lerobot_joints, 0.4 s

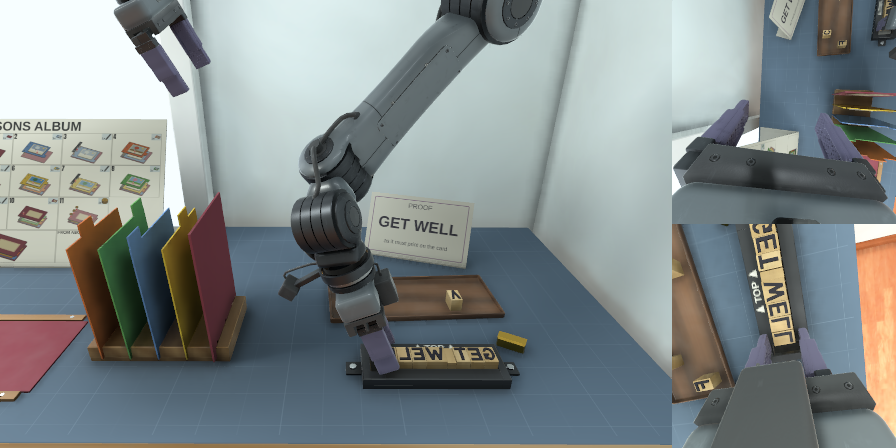R joints 17 26 -104 79 -48 -62 -112, 36 -217 35, -11 -36 -93, -96 29 0, 42. L joints 71 34 -99 117 -49 -24 -136, 372 2 372, 13 -45 -89, -88 36 -31, 94. Torso joints 738. Base. Camera -403 -20 442, 87 -25 -41, -28 -96 0
{"right_j1.pos": 16.8, "right_j2.pos": 26.4, "right_j3.pos": -104.0, "right_j4.pos": 79.3, "right_j5.pos": -47.9, "right_j6.pos": -62.1, "right_j7.pos": -111.9, "right_grip.pos": 44, "left_j1.pos": 71.3, "left_j2.pos": 34.3, "left_j3.pos": -99.3, "left_j4.pos": 117.5, "left_j5.pos": -49.0, "left_j6.pos": -24.2, "left_j7.pos": -135.9, "left_grip.pos": 100, "t1.pos": 737.7, "forward.pos": 0.0, "left.pos": 0.0, "turn_left.pos": 0.0}

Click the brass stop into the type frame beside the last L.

{"right_j1.pos": 15.2, "right_j2.pos": 30.2, "right_j3.pos": -98.4, "right_j4.pos": 84.6, "right_j5.pos": -53.9, "right_j6.pos": -63.8, "right_j7.pos": -106.6, "right_grip.pos": 58, "left_j1.pos": 71.3, "left_j2.pos": 34.2, "left_j3.pos": -99.3, "left_j4.pos": 117.4, "left_j5.pos": -49.0, "left_j6.pos": -24.2, "left_j7.pos": -135.9, "left_grip.pos": 100, "t1.pos": 737.7, "forward.pos": -0.1, "left.pos": 0.0, "turn_left.pos": 0.0}
